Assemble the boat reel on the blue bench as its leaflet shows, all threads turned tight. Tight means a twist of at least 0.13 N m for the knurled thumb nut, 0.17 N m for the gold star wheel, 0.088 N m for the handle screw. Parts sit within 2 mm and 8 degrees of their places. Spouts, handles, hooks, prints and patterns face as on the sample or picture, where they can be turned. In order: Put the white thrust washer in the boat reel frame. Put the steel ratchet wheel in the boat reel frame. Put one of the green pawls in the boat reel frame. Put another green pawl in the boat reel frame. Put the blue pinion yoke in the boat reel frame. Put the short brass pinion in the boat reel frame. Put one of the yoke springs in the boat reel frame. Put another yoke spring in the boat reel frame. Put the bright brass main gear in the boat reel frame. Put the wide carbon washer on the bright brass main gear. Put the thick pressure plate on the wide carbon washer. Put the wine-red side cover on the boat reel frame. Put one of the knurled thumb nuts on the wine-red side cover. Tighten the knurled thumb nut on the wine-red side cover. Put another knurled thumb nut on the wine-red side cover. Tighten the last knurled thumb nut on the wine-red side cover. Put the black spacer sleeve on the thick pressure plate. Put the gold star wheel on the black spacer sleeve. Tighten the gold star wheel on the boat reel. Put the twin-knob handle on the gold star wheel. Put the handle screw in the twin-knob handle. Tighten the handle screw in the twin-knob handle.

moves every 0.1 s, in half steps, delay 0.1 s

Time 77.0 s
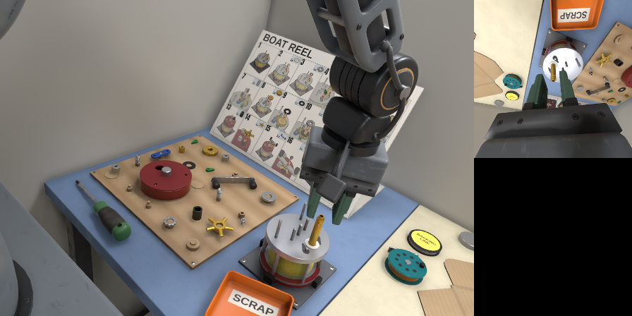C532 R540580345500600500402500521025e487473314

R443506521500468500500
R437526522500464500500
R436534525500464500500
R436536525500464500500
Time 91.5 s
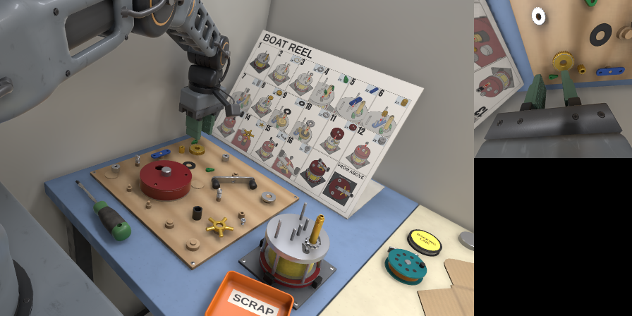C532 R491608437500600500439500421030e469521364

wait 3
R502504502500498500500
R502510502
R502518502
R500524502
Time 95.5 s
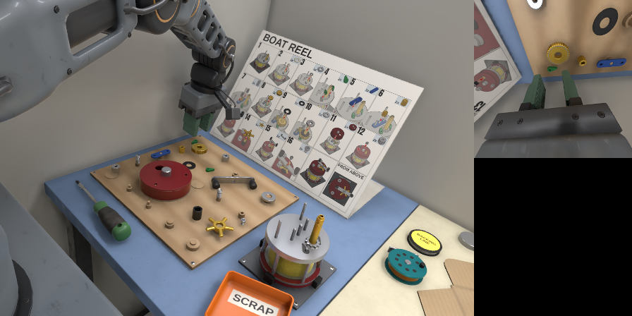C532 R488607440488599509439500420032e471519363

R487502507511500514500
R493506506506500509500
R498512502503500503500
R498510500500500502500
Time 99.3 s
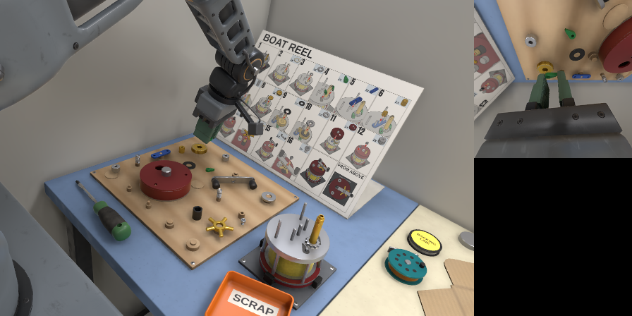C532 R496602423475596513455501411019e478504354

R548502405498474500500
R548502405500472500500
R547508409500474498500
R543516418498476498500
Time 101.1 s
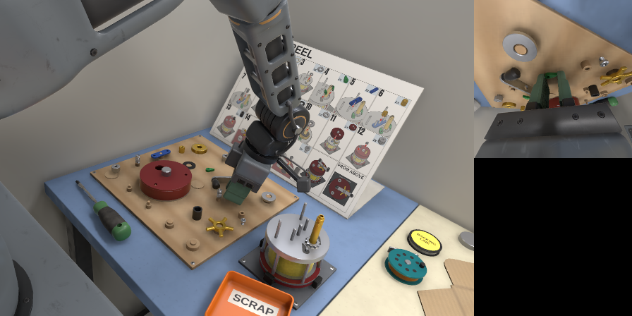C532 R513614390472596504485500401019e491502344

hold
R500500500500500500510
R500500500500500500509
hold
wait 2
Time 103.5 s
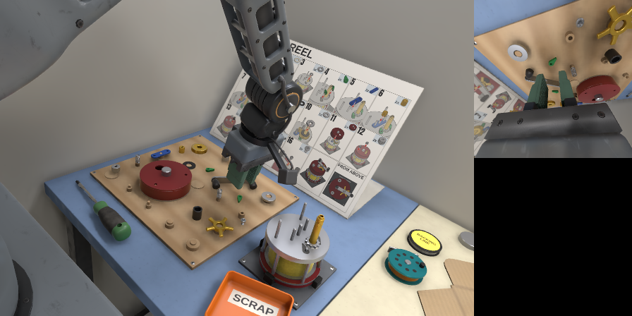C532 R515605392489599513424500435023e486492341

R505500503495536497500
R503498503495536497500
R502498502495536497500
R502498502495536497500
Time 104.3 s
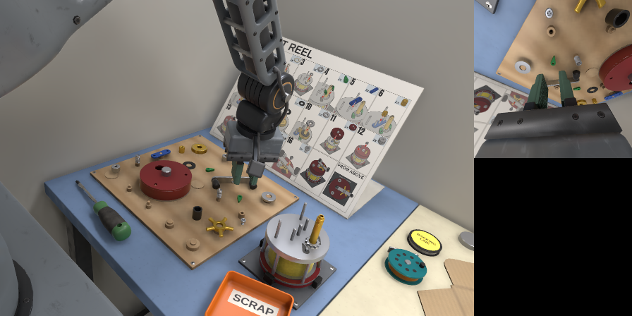C532 R516605393498600509402500481023e484491342

R503498503494536499500
R502498502494536501500
R502498502494536501500
R502498502494534501500
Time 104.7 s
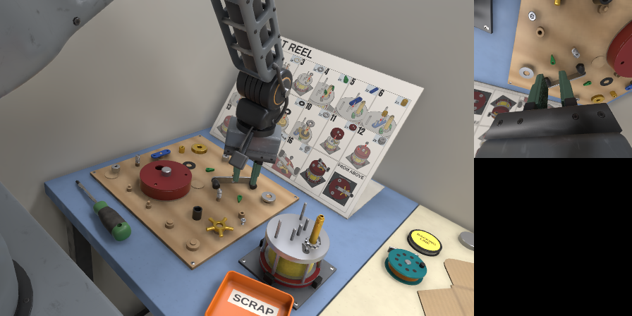C532 R517604394500600505401500513023e484492343

R502500502494534501500
R502508502496530501500
R500514500496522501500
R500520500498512500500
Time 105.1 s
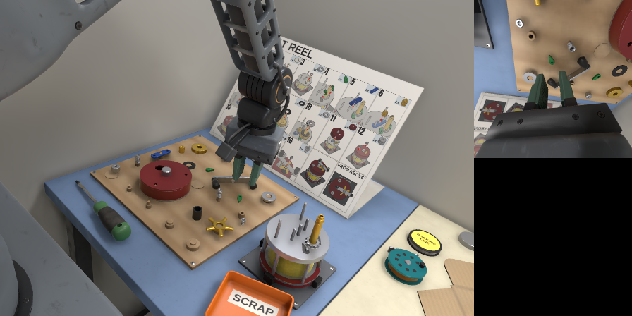C532 R518605394500600501407500536023e484494344

R500518502500506500500
R500512500
hold
hold
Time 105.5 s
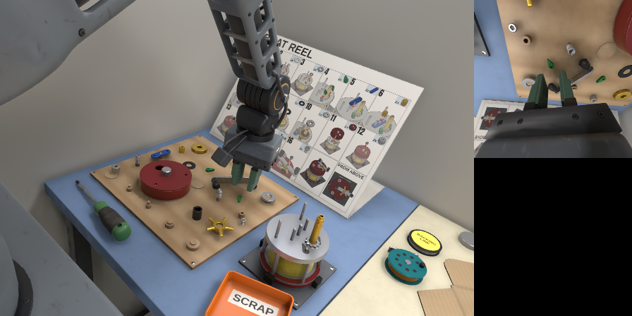C532 R517609394500600500408500540023e485496346

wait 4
R502502502
R502506502
R500510500
R500512500
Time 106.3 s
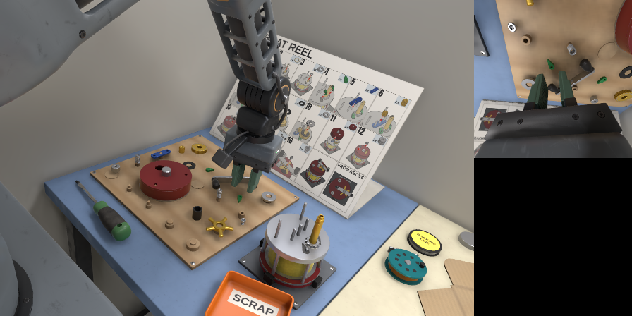C532 R518610394500600500408500540023e485497346

R500512502
R500512502
R500510500
R500510500
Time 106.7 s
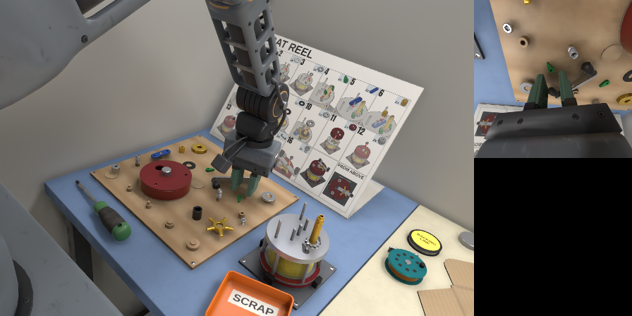C532 R518612394500600500408500540023e486499347

R500510500
R500510500
R500508500
R500506500
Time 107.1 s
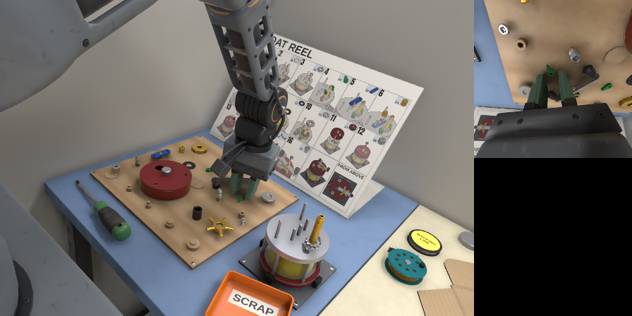C532 R518614394500600500408500540023e486500348

hold
hold
R500500500500500500485
hold
hold
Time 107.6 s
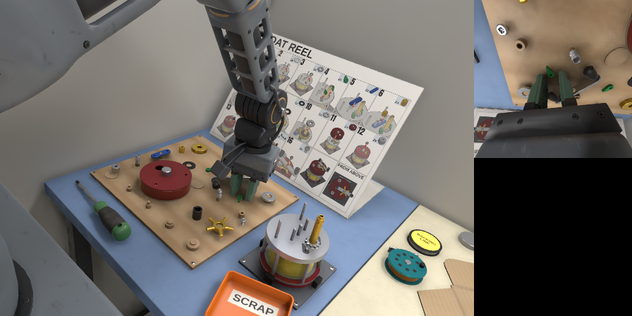C532 R518615394500600500408500540023e486501348

hold
hold
hold
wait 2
R500490500
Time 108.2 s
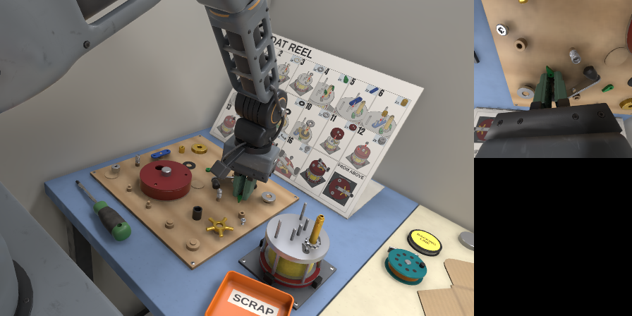C532 R518615394500600500408500540010e486501348

R502478498500502500500
R503466493500508500500
R504460489500516500500
R506468482500526500500
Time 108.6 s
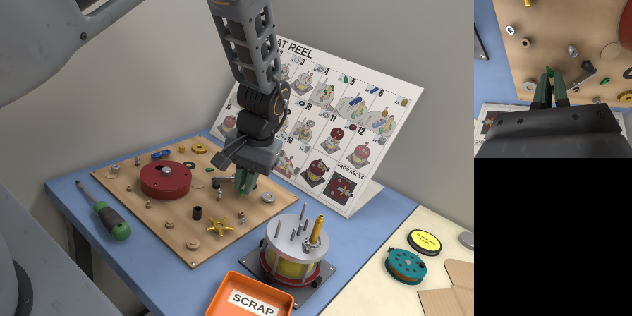C532 R518609393500600500410500544010e485498346

R509480477500534500500
R509484475500536500500
R509484475500536500500
R509486475500536500500
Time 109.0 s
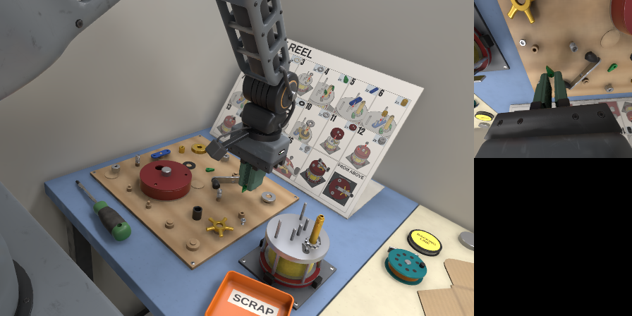C532 R520605389500600500422500562010e485492342

R509486475498538500500
R509484475498538500500
R508484473500536500500
R508486473500536500500
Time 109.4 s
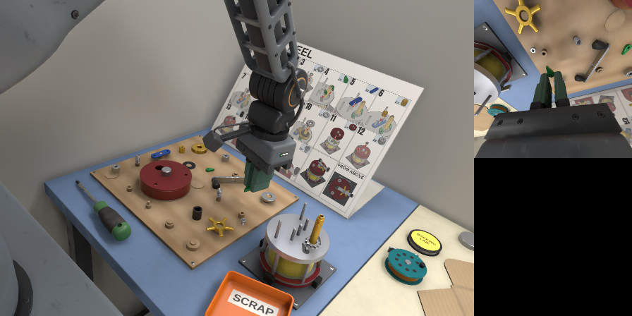C532 R522602384500600500443500582010e486489339

R511486475500536500500
R511486475500536500500
R509484475500536500500
R509484475500536500500
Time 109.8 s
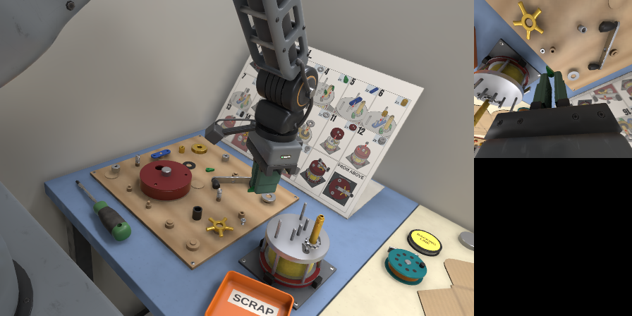C532 R524598377500600500471500596010e486485335

R509484475500536500500
R509486475500536502500
R509486475500538500500
R509486475500536500500
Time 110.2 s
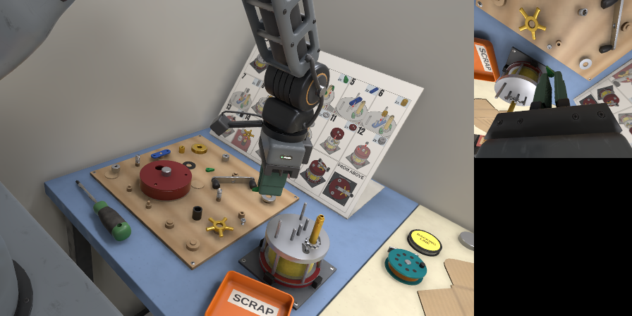C532 R526595373500600500495500600010e486482331

R509484475500536500500
R511484475500536500500
R508486473498536500500
R509486475498536500500
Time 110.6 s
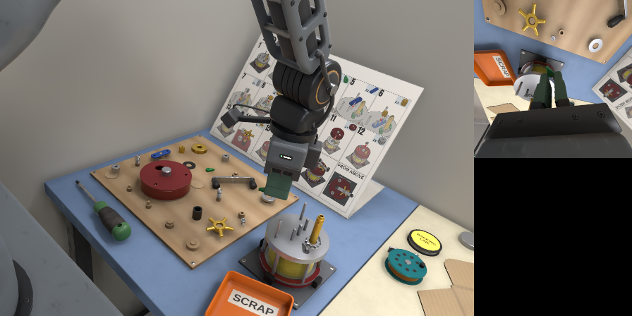C532 R528591367500600500526500597010e486479327

R509486475500536500500
R509484475500538500500
R509484475500538500500
R509486475500536500500
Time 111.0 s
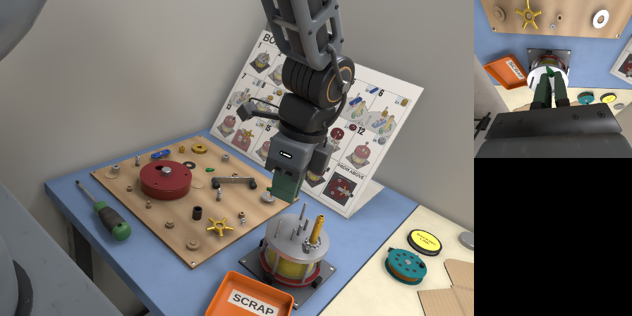C532 R530588361500600500553500585010e485476324

R509486475500536500500
R508484473500536500500
R509484475500536500500
R509484475500536500500
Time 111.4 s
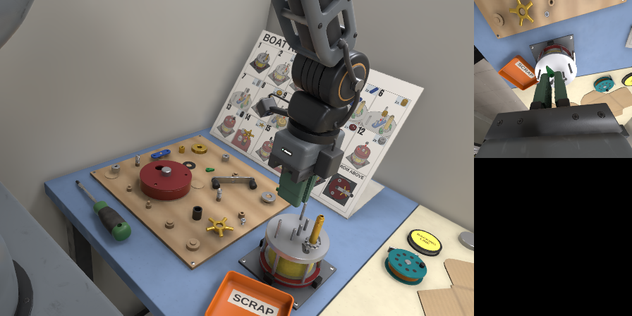C532 R532585356500600500574500567010e485474320

R509486475500536500500
R509486475500536500500
R509486475498536500500
R509484475498536500500
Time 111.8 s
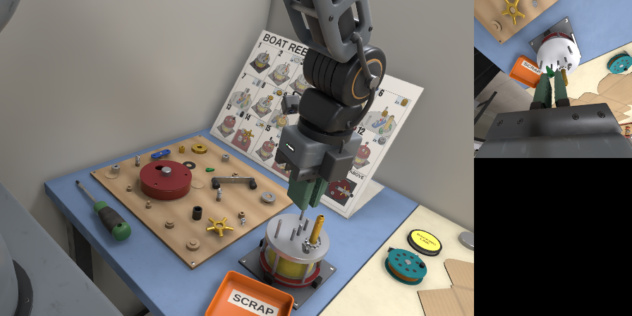C532 R534582351500600501588499547010e484472316

R511484475500536500500
R509484475500536500500
R508486473500538500500
R508486473500536500500
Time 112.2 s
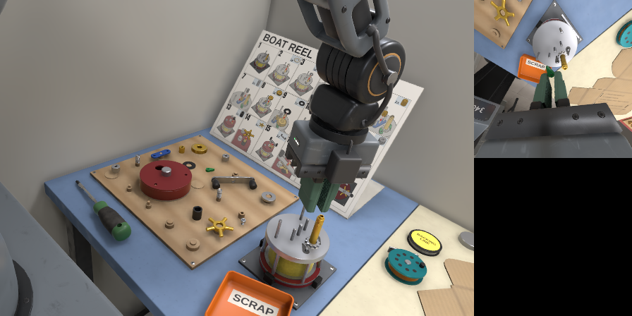C532 R536578345500600500598500517010e483470313

R509492475500534500500
R508526482500528500500
R506562488500520500500
R503574495
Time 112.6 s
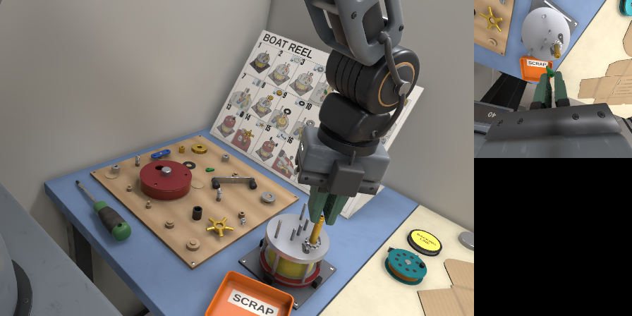C532 R538581340500600500600500494010e484470311

R502564498500502500500
R500544500
R500526500
R500512500
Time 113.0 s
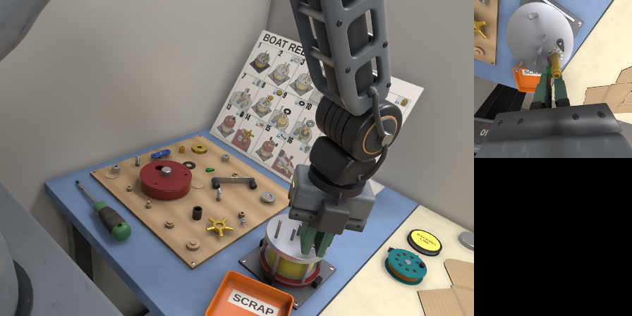C532 R538593339500600500600500491010e491476314

hold
hold
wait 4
R500502502
R500504502500502500500
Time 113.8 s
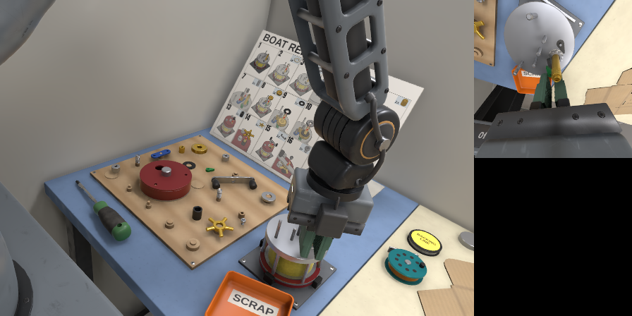C532 R538594339500600500600500491010e492477314

R500508500
R500508500
R500510500
R500510500
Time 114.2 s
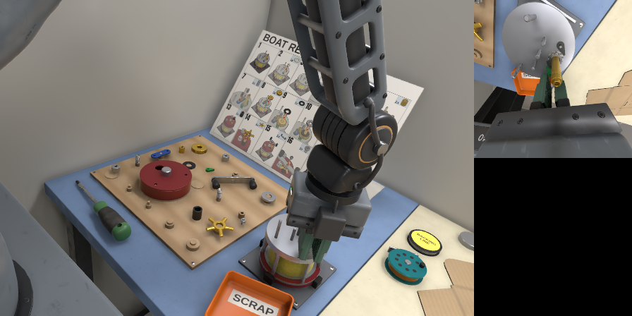C532 R538596340500600500600500490010e493478315

R500510500
R500510500
R500508500
R500506500
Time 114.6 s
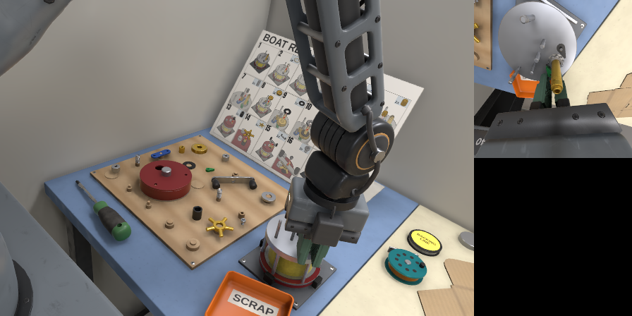C532 R538598340500600500600500490010e494479315

hold
hold
R500500500500500500505
hold
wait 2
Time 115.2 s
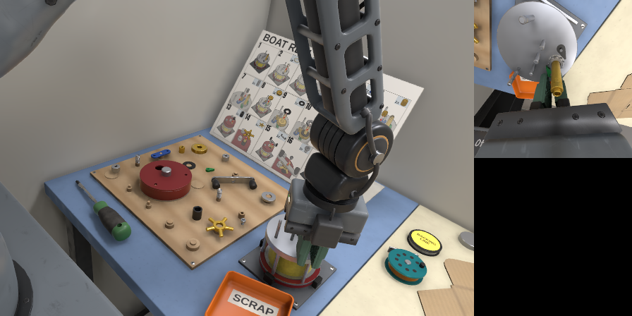C532 R538599340500600500600500490010e494479316

hold
hold
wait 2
R500490500
R500476500
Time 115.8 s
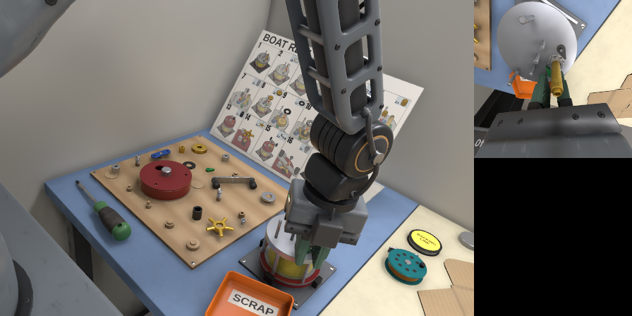C532 R538599340500600500600500490015e494479316

R498454500
R498436500
R498424500500498500500
R497426503500492500508
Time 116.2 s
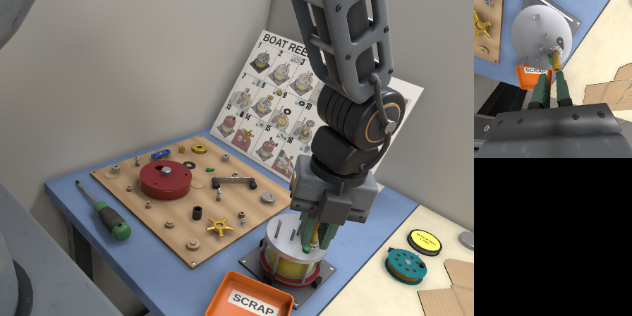C532 R538587340500600500600500491015e489474313

R494454510500480500500
R491486516498470500500
R490504521498464500500
R490508521500462500500
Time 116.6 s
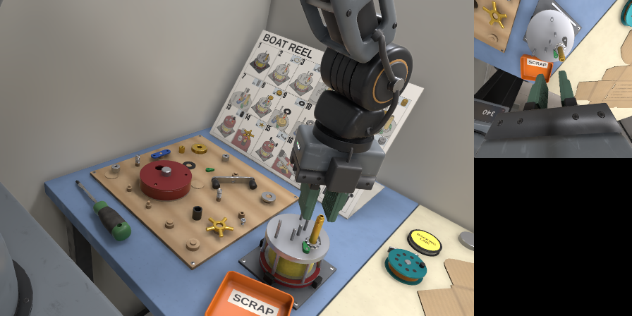C532 R536579342500600500600500504023e483470311

R490508519502462500500
R490506519500464502500
R488508519500464502500
R488508519500464500500
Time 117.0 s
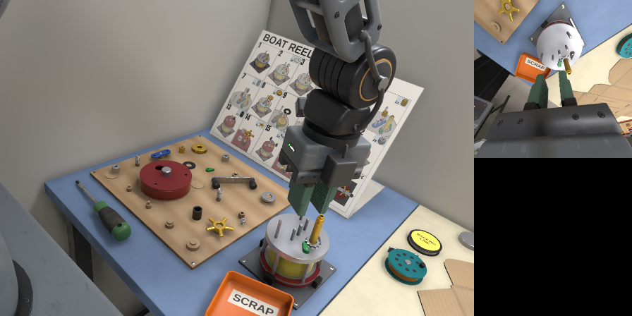C532 R534580346500600500593500536023e483470313

R488508519500464500500
R488506521500462500500
R490506519500462500500
R490508519500464500500
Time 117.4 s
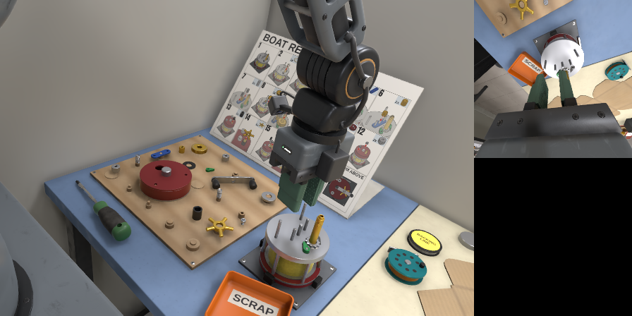C532 R531582351500600500579500561023e483471316

R490508519502464500500
R488508519502464500500
R488508519500464500500
R488506519500464500500
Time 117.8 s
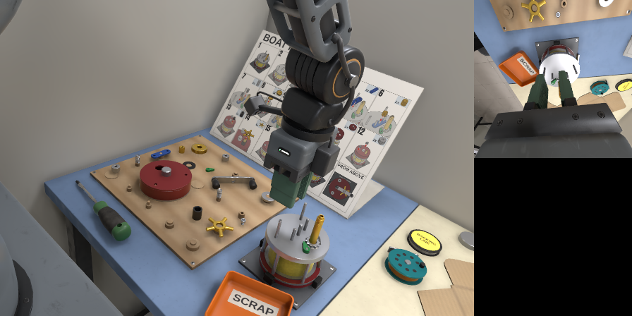C532 R529584355500600500560500580023e483472318

R488506519500462500500
R488508519500462500500
R490508519500464500500
R490506519500464500500
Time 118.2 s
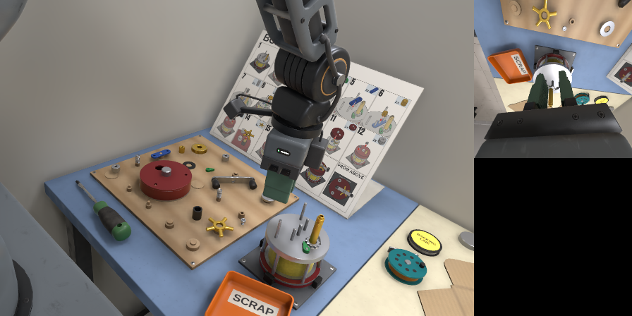C532 R526586359500600500534500594023e482473321

R488506519500464500500
R488508521500464500500
R490508521500462500500
R490506519500462500500
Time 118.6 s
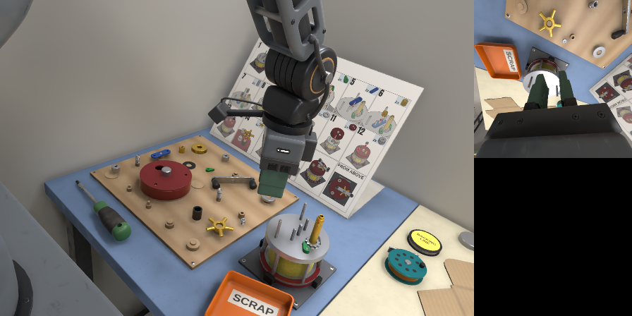C532 R524587364500600500507500600023e482474324

R488506519500464500500
R488508519500464500500
R490508519500464500500
R490506519500464500500
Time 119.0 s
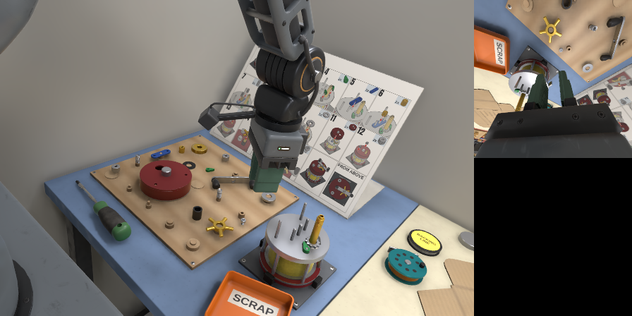C532 R521589368500600500478500598023e481476326

R488506519502464500500
R488508519502462500500
R488508519500462500500
R490508519500464500500
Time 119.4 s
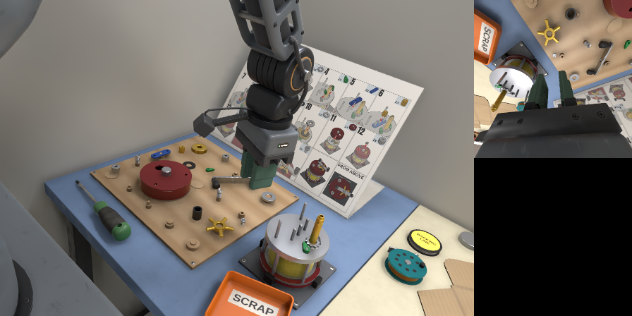C532 R519590372500600500455500589023e481477329

R490506519500464502500
R488506519500464500500
R488508521500464500500
R490508519500466500500
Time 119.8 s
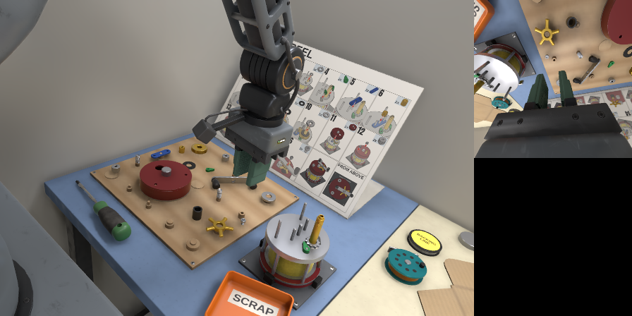C532 R516592376500600500429500571023e480478331

R494504510500478500500
hold
hold
hold
R496502509500486500500
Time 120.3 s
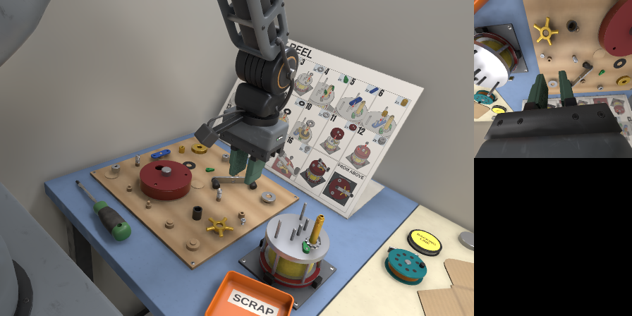C532 R515593378500600500420500560023e480479333

R491506516500470500500
R488508521500462500500
R488508519500462500500
R488508519500464500500
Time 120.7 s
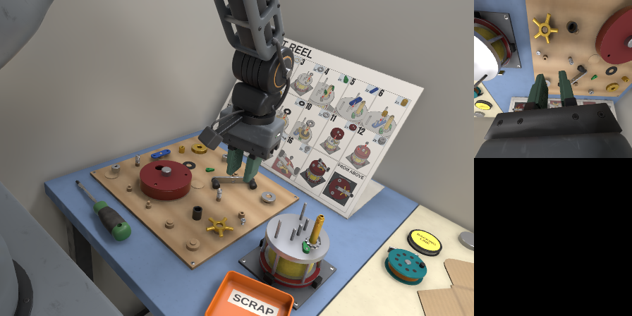C532 R513594381500600500411500545023e479481335

R490506519500464500500
R488506519500462500500
R488508519500462500500
R488508519500464500500
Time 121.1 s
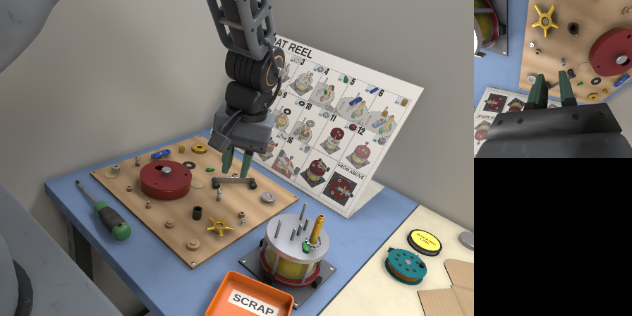C532 R511595385500600500402500518023e479482338

R490506521500464500500
R488506519500464500500
R488508519500464500500
R490508519500462500500
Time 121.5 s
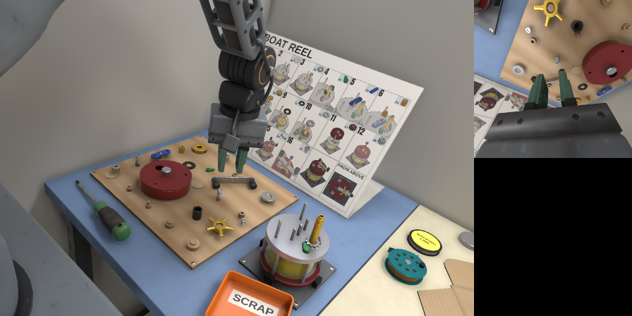C532 R508597390500600500401500490023e478484341

R490506519500462500500
R488506519502464502500
R488508519502464502500
R490508519500464500500
